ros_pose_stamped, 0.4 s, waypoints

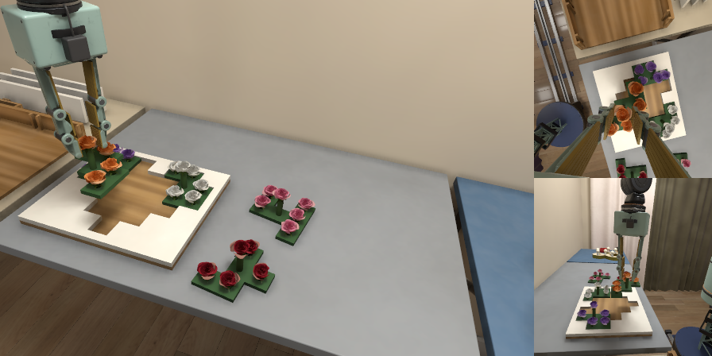R 689 -319 199, -1 -1 -100, 46 -89 1, 39. Base. Camera -2 -369 589, 72 -36 -59, -40 -91 8
pose: {position: {x: 0.6894, y: -0.3188, z: 0.1991}, orientation: {x: 0.971, y: 0.237, z: -0.005, w: 0.005}}
gripper: {position: 0.0390}
base: {forward: 0.0000, left: 0.0000, turn_left: 0.000}

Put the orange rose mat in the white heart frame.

pose: {position: {x: 0.6932, y: -0.3116, z: 0.1577}, orientation: {x: 0.971, y: 0.239, z: 0.001, w: -0.001}}
gripper: {position: 0.0344}
base: {forward: 0.0002, left: 0.0003, turn_left: 0.000}
